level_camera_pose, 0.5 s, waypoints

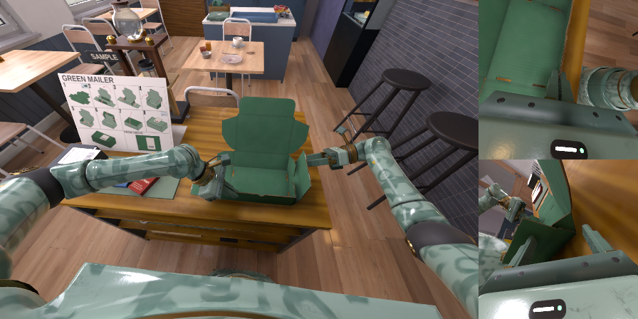R 244 470 351, -94 35 4, 27 64 72, 90. L -17 489 231, 63 77 -7, -10 -2 -100, 3. Base. Head 6 53. Camera 1346, 0 80 61, 100 0 0
R561617338406535504527564572090 L496622308563577493490498400003 B500500500 E500500

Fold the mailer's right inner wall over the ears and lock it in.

R550618340404525493510561579087 L496623308563577492490498401000
